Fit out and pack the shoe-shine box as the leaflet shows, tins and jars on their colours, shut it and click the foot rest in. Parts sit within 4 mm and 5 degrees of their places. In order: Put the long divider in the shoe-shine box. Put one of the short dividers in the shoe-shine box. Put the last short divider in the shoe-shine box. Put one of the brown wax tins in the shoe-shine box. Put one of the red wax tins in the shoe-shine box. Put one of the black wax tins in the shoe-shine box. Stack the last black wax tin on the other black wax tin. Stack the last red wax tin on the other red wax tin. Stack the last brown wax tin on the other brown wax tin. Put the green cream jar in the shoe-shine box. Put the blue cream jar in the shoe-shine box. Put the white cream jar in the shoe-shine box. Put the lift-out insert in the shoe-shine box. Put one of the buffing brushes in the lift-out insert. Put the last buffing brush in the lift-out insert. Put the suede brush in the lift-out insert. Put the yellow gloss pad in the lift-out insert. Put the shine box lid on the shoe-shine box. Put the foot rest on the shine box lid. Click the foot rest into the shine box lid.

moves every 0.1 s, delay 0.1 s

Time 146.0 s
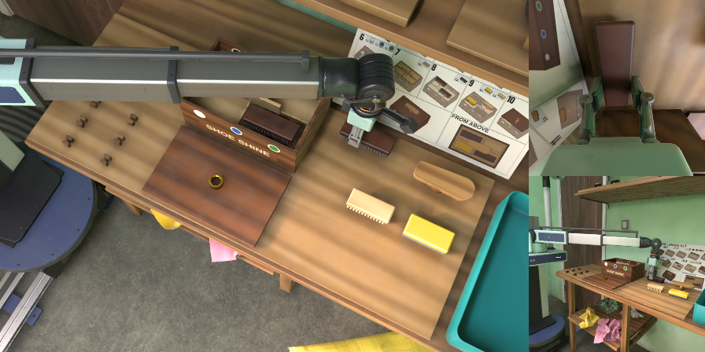C568 R544796392500600500453500412041e519740393

R499447501
R495440503
R487438506
R474445512
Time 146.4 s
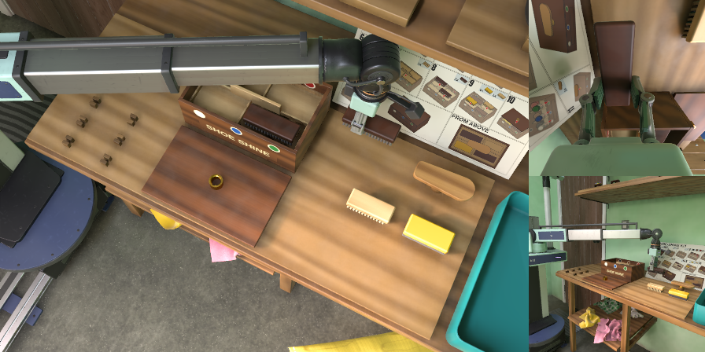C568 R544778392500600500453501412041e519726393

R461455517
R448471523
R440483527
R436494529
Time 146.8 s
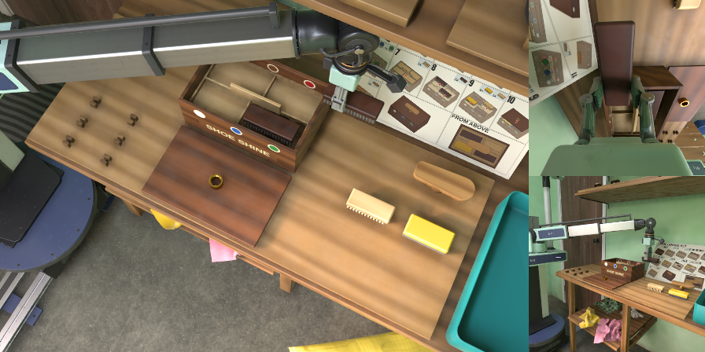C568 R530764399500600500453500412041e508711398

R435499529
R435501529500501500500
R435502529
R435502529
